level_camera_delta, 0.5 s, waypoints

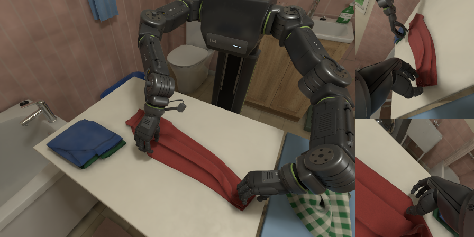R -91 495 370, 4 100 7, -53 8 -85, 32, tips 9 18 106, 22 62 104, 2 62 104, -11 61 102, -23 63 92. L 192 492 196, -7 98 -16, 93 1 -37, 24, tips 12 -21 104, 18 -57 105, 3 -58 105, -11 -58 102, -24 -60 92. Base. Camera 540, -1 71 71, 100 2 0

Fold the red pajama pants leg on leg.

R539500549486500508501t504499498i496499501m501500501r500501500l500502500 L500500500500500500501t501500499i500499500m500500499r500500500l500500500 B500500500
